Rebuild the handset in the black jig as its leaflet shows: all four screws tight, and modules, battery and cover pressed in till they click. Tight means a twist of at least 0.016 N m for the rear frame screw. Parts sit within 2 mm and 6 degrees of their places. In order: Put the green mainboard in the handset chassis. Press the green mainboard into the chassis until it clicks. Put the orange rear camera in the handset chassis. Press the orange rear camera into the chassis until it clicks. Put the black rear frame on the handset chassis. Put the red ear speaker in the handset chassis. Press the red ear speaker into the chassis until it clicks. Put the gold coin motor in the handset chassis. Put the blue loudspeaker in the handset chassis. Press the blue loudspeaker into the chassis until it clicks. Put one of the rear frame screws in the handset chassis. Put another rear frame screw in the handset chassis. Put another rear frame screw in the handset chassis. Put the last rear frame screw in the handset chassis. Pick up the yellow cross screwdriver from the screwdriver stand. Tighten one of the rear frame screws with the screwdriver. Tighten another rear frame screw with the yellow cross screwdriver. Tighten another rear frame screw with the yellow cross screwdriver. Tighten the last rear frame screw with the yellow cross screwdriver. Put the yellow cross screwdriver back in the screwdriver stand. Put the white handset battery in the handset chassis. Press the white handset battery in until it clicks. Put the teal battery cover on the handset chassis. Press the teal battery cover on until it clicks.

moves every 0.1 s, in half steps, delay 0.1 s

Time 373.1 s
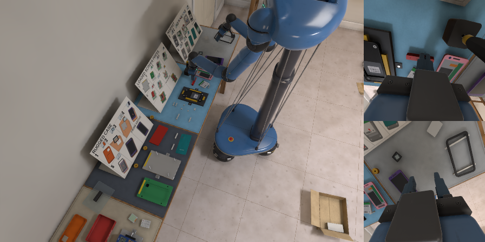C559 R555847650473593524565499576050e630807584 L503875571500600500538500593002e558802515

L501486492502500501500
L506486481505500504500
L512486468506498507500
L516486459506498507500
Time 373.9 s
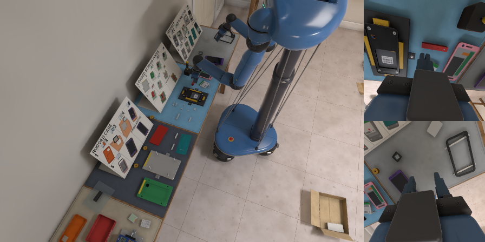C559 R555847650473593524565499576050e630807584 L508870555494600506537497593002e574807498

L528504425496500498500
L524504434495500496500
L521504448493500495500
L518504460493500495500
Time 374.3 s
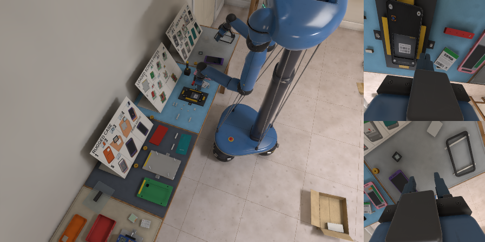C559 R555847650473593524565499576050e630807584 L514871540496600504537498593002e582808491

L513504471494500493500
L506504481496498494500
L504506491
L502508496
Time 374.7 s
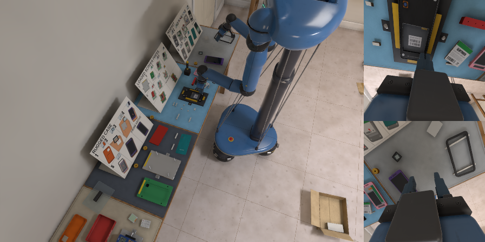C559 R555847650473593524565499576050e630807584 L516871534500600500536500593002e583808491

L501506498
L500504500
hold
hold
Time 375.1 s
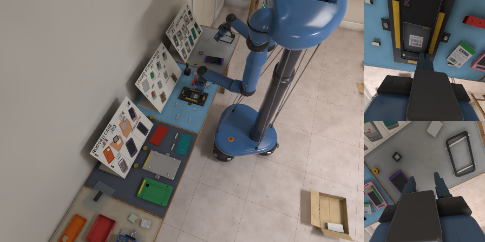C559 R555847650473593524565499576050e630807584 L517873534500600500536500593002e584808491

L500500500
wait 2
L500502500
L498504499
L497506501
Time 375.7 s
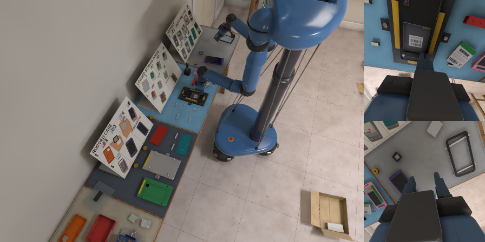C559 R555847650473593524565499576050e630807584 L516874534500600500536500593002e583808491

hold
L500502500
L500502500
L501504498
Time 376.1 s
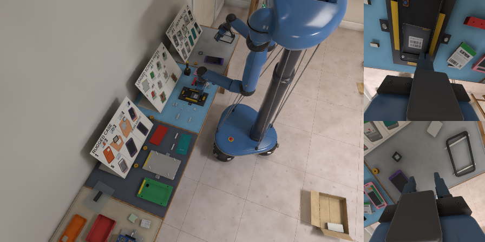C559 R555847650473593524565499576050e630807584 L516874534500600500536500593002e583808491

hold
L500502500
hold
hold
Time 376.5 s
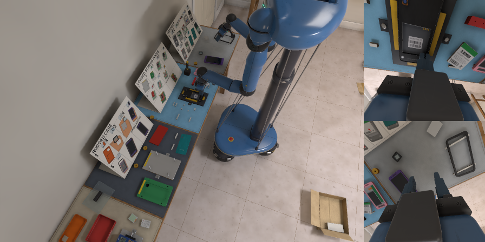C559 R555847650473593524565499576050e630807584 L516875534500600500536500593002e583808491

hold
hold
hold
hold
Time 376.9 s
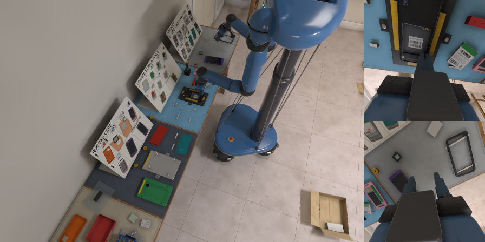C559 R555847650473593524565499576050e630807584 L516875534500600500536500593002e583808491

L500500500500502500510
L500500500500502500507
L500500500500500500500
hold
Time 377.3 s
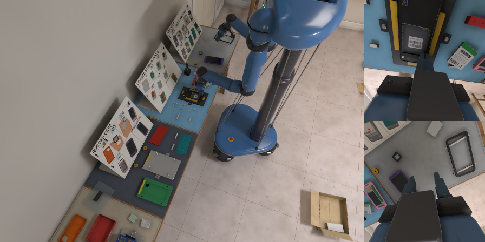C559 R555847650473593524565499576050e630807584 L516875534500600500537500593005e583808491

hold
hold
hold
hold
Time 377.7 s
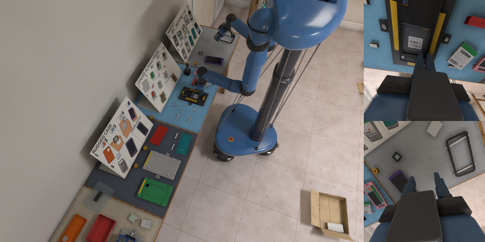C559 R555847650473593524565499576050e630807584 L516875534500600500537500593009e583808491

hold
hold
hold
L499496502
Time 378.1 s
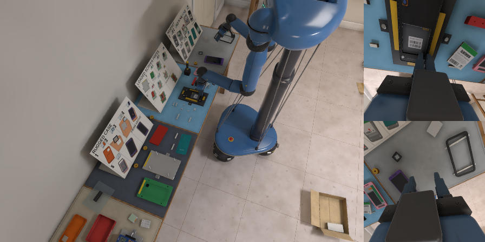C559 R555847650473593524565499576050e630807584 L516875534500600500537500593009e583808491

L498490506501500503500
L494488515502500505500
L491490526504500506500
L487490540508500508500
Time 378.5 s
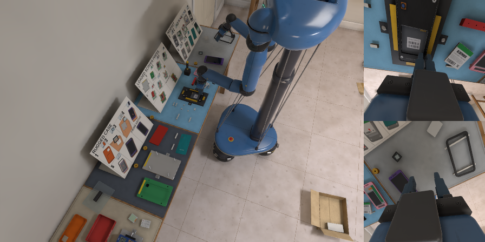C559 R555847650473593524565499576050e630807584 L515873537497600502537500593009e583808491

L484488552508500508500
L480488566507500505500
L478492576505500504500
L477498584
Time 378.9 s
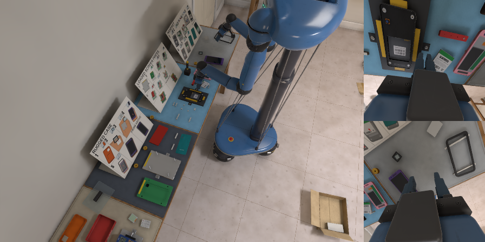C559 R555847650473593524565499576050e630807584 L511871551492600506537497593009e576808496

L476502585500502500500
L478504576499502497500
L482506566496500494500
L488506554495500491500
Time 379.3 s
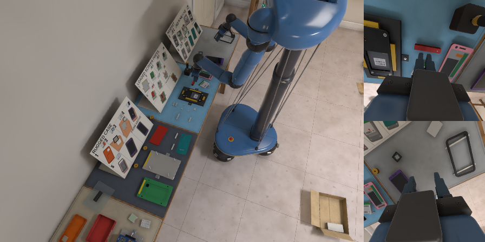C559 R555847650473593524565499576050e630807584 L506872568494600504537498593009e565805508

L490506539495500491500
L492506527494500493500
L496504518495500496500
L499502508
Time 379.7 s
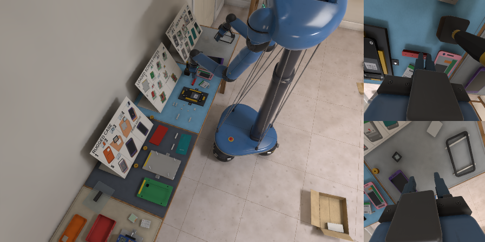C559 R555847650473593524565499576050e630807584 L504873575500600500537500593009e558802517

L500502500
hold
hold
hold
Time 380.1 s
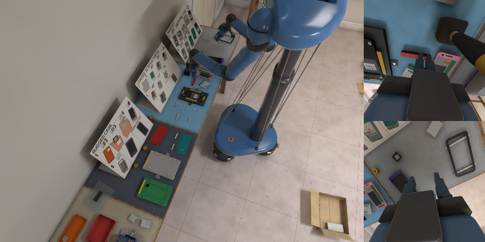C559 R555847650473593524565499576050e630807584 L504874575500600500537500593009e558802517

hold
hold
hold
hold
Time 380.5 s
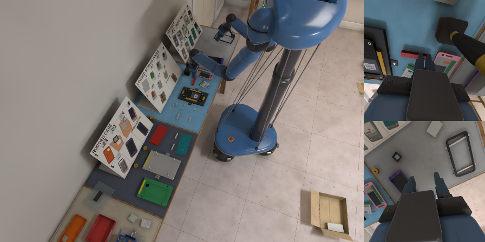C559 R555847650473593524565499576050e630807584 L504874575500600500537500593009e558802517

hold
hold
L500502500
L500506500
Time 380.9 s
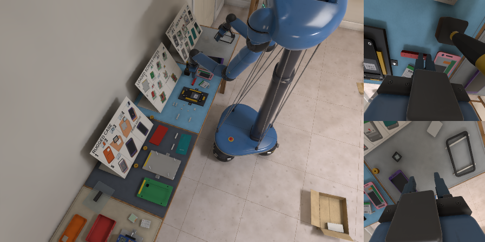C559 R555847650473593524565499576050e630807584 L504874575500600500537500593009e558802517

L500510500
L500512500
L500510500
L500506500
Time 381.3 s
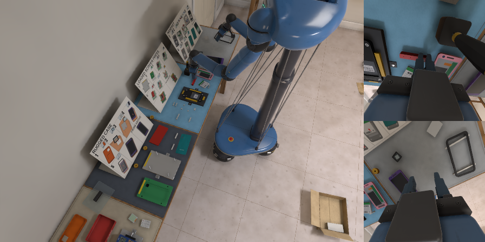C559 R555847650473593524565499576050e630807584 L504876575500600500537500593009e558802517

hold
hold
L500500500500500500491
hold
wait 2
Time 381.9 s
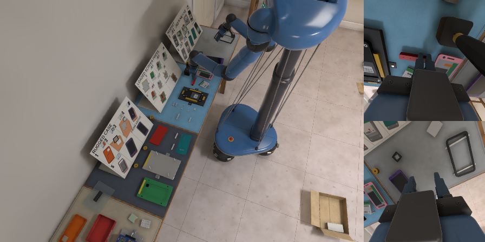C559 R555847650473593524565499576050e630807584 L504877575500600500537500593006e558801517

hold
hold
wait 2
L500496500
L500490500
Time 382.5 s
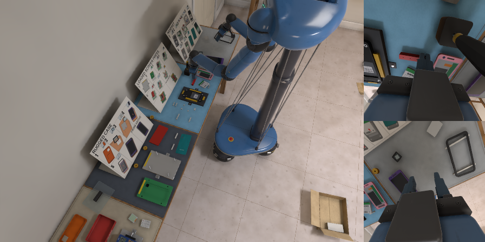C559 R555847650473593524565499576050e630807584 L504877575500600500537500593002e558801517

L500488500
L500488496
L494486489502500501500
L485486478503500503500
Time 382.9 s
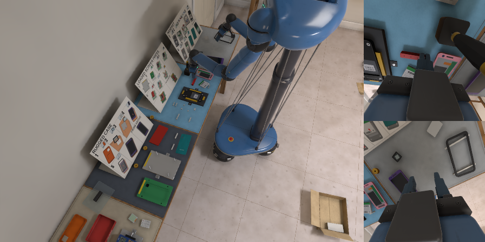C559 R555847650473593524565499576050e630807584 L504874574500600500537500593002e558802516

L478488464502500505500
L472488453503500503500
L467488444
L464490437
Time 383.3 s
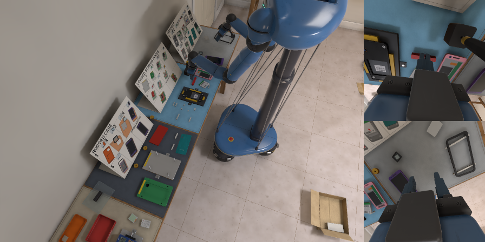C559 R555847650473593524565499576050e630807584 L499871566497600503537498593002e560804510

L462496433499500502500
L463504436
L469506445496498498500
L475504457495498496500
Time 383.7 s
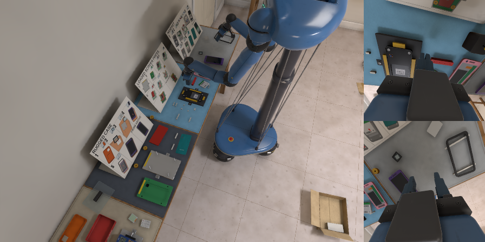C559 R555847650473593524565499576050e630807584 L491871551497600503537499593002e559804506

L483502469495500496500
L490502478497500497500
L496504489
L499506497
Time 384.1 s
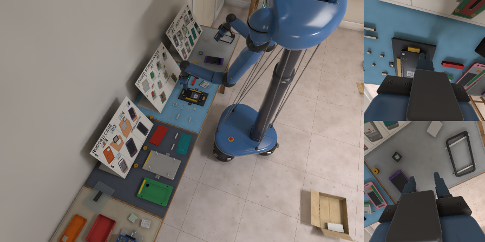C559 R555847650473593524565499576050e630807584 L487872545500600500536500593002e557804506

L500506500
L500506500
hold
hold
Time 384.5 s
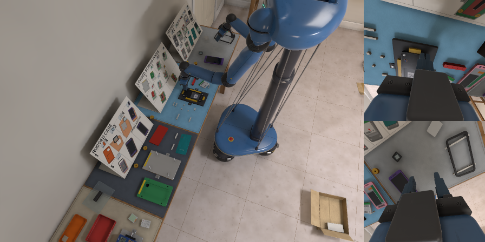C559 R555847650473593524565499576050e630807584 L487873545500600500536500593002e556804506

hold
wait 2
L499502502
L499504502
L499504502
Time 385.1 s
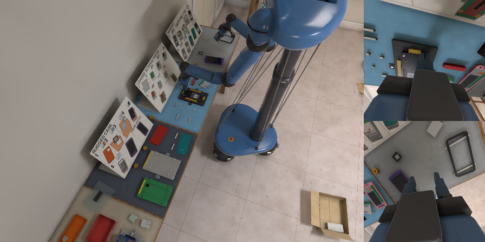C559 R555847650473593524565499576050e630807584 L487874545500600500536500593002e556803506

L500504500
L500504500
hold
L500502500
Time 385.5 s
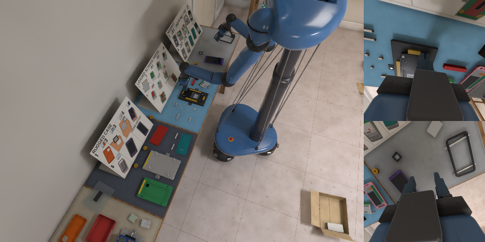C559 R555847650473593524565499576050e630807584 L487875545500600500536500593002e556803506

hold
hold
hold
hold
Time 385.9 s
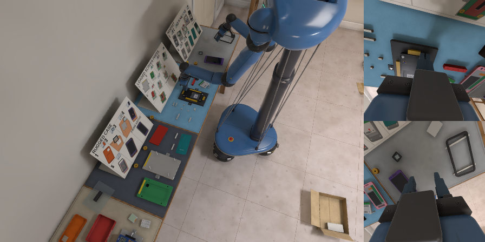C559 R555847650473593524565499576050e630807584 L487875545500600500536500593002e556803507

hold
hold
hold
L500500500500500500510
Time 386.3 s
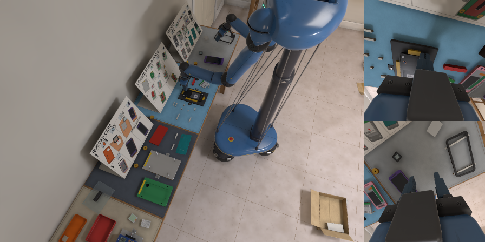C559 R555847650473593524565499576050e630807584 L487875545500600500536500593002e556803507

L500500500500500500507
hold
hold
hold
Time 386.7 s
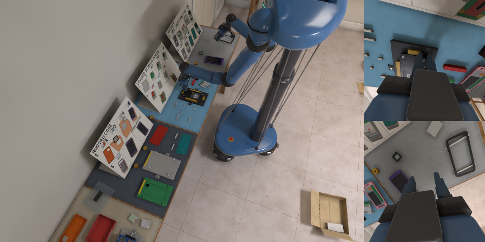C559 R555847650473593524565499576050e630807584 L487875545500600500536500593010e556803507

hold
hold
hold
L500494500
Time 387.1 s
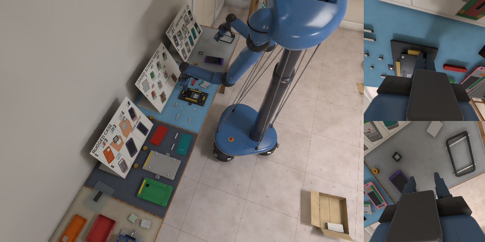C559 R555847650473593524565499576050e630807584 L487875545500600500536500593009e556803507

L500488500
L500480500
L501472503
L502466510
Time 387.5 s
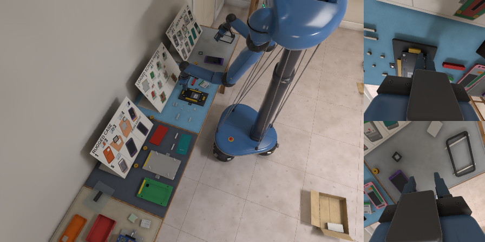C559 R555847650473593524565499576050e630807584 L487872546500600500536500593009e556803506

L503460519
L502452531
L503446543498500499525
L505442554
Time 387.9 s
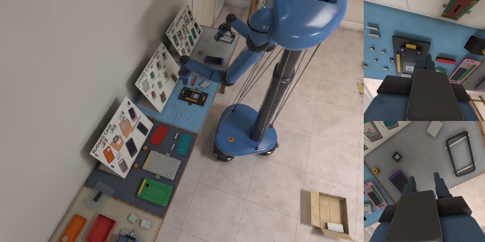C559 R555847650473593524565499576050e630807584 L488860552500600500536500593009e555803509

L507442564
L507444575
L507444584
L509446585501502498500
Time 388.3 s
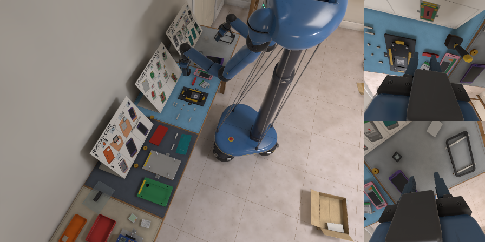C559 R555847650473593524565499576050e630807584 L489849566500600499536501593034e552800515

L510454578
L507466569
L505476559502500501500
L503486547
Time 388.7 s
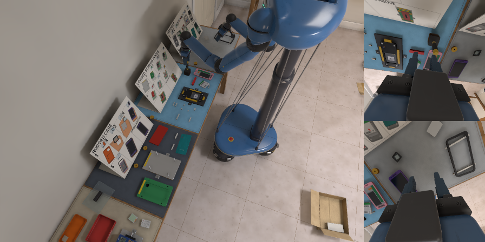C559 R555847650473593524565499576050e630807584 L491840582500600499537501593034e547795526

L504496537
L504504526
L502508516
L501512507
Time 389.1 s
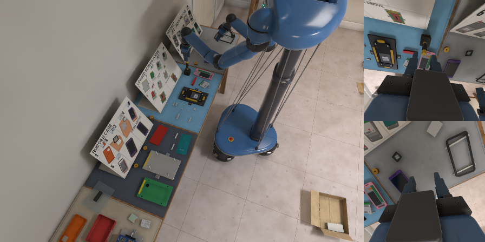C559 R555847650473593524565499576050e630807584 L491840590500600500537500593034e545791532

L499514502
L500510500
hold
hold
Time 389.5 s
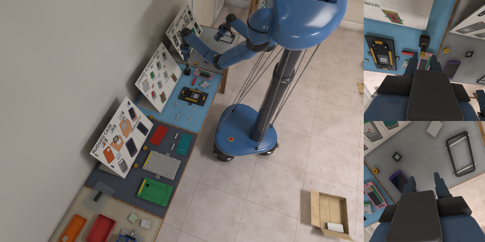C559 R555847650473593524565499576050e630807584 L491842590500600500537500593034e545791532

L500500500
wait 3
L502502496
L502506494502500501500
L502516494504500502500
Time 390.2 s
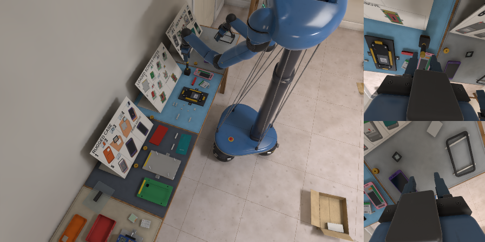C559 R555847650473593524565499576050e630807584 L491843590500600500537500593034e545792531

L502526494506500502500
L502538496
L501548498
L499556502
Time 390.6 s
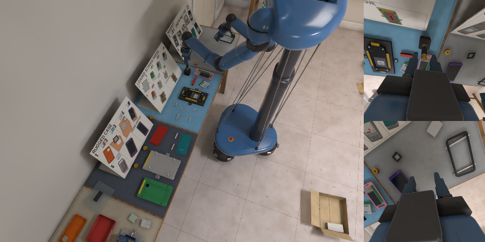C559 R555847650473593524565499576050e630807584 L492850589499600503537498593034e547793529

L499558502
L499550502
L500540500
L500526500
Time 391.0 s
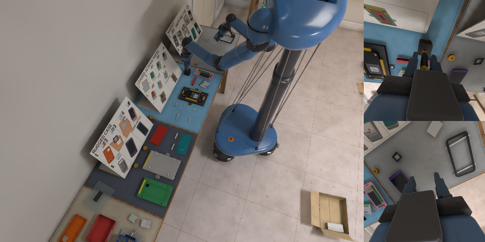C559 R555847650473593524565499576050e630807584 L492862590499600503537498593034e546793530

L500512500
hold
L500500500
L500500500502500501466
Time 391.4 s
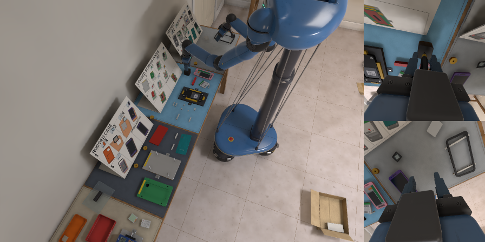C559 R555847650473593524565499576050e630807584 L492864590499600503537498593034e546792530

hold
hold
hold
hold
hold
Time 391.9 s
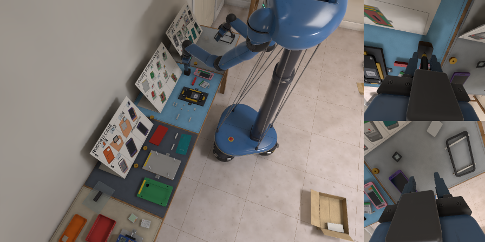C559 R555847650473593524565499576050e630807584 L492865590498600504537497593034e546793530

hold
hold
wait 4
L500492500498500499500
L500482500
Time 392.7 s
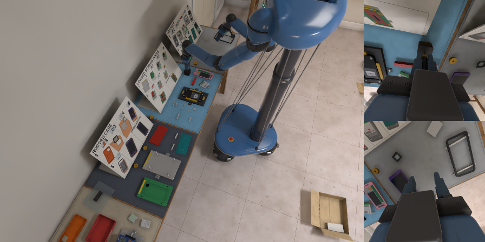C559 R555847650473593524565499576050e630807584 L492865590498600504537497593016e546793530

L499474502496500498500
L499470502
L500464500496498498500
L500464496496494498500
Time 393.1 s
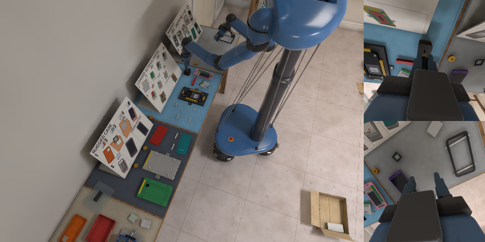C559 R555847650473593524565499576050e630807584 L491860590499600502537499593016e546792530

L499470487498482499500
L499478471498468499500
L498486455498452499500
L497494442500436500500
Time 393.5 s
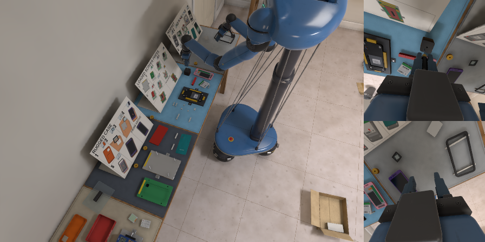C559 R555847650473593524565499576050e630807584 L491853586500600500519500598016e547794527

L498498429500422500500
L498500420500412500500
L497502418500408500500
L497502418500406500500
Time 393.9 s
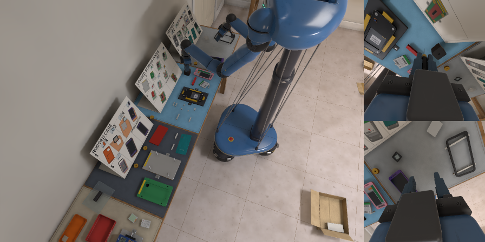C559 R555847650473593524565499576050e630807584 L490852570500600500459500591016e552800516

L496502420498408499500
L497504422498412499500
L496508433500424500500
L497510446500438500500
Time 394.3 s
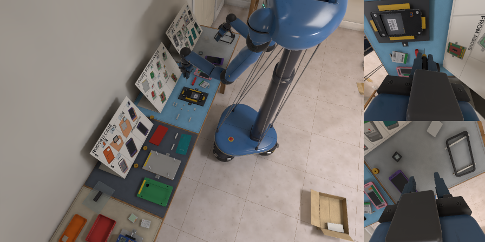C559 R555847650473593524565499576050e630807584 L490853554500600500414500551016e555803510

L498512460498454499500
L499512473497470501500
L501512487499484502500
L502508496
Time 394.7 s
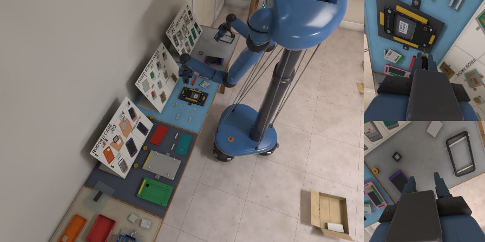C559 R555847650473593524565499576050e630807584 L489856544500600500401500516016e559804505

L500504500
hold
hold
hold
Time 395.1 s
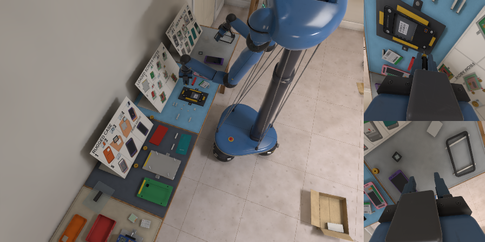C559 R555847650473593524565499576050e630807584 L489857544500600500401500515016e559804505

hold
L502508501
L501516503
L499516502
L500510500
L500508500
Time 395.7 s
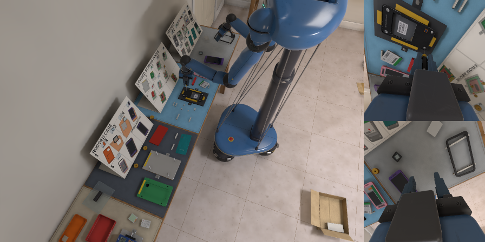C559 R555847650473593524565499576050e630807584 L489859545500600500401500515016e559804505

L500508500500508500500
L500508500500546500500
L500508500500586500500
L498506499501604498500
